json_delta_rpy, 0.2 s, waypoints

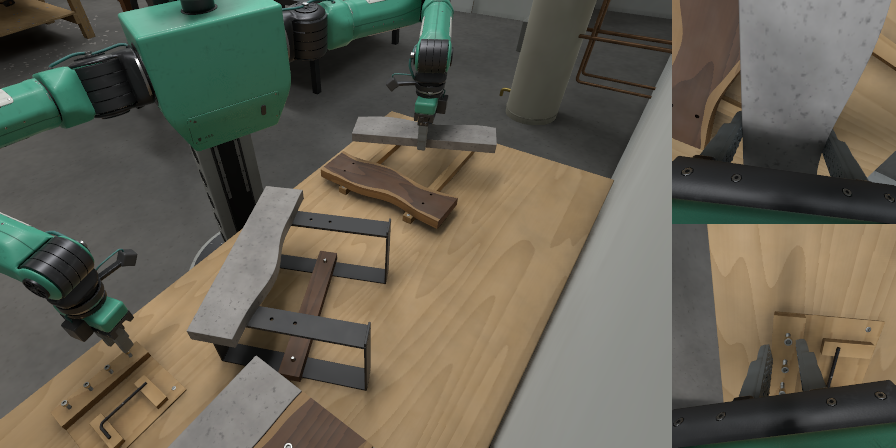R 506 -409 819, 0 0 -100, 81 59 0, 26. L 377 411 878, 0 0 -100, -63 77 0, 77. Base. Camera 1068 -246 1471, -63 34 -69, 52 85 -5

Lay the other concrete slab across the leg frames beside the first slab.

{"right": {"position": {"x": 0.0, "y": -0.4, "z": -0.2}, "rotation": {"roll": 0.1, "pitch": 0.0, "yaw": 0.0}}, "left": {"position": {"x": 27.0, "y": -39.0, "z": 24.2}, "rotation": {"roll": -0.1, "pitch": 0.0, "yaw": 7.8}, "grip": 0.61}, "base": {"forward": 0.0, "left": -0.1, "turn_left": 0.0}}
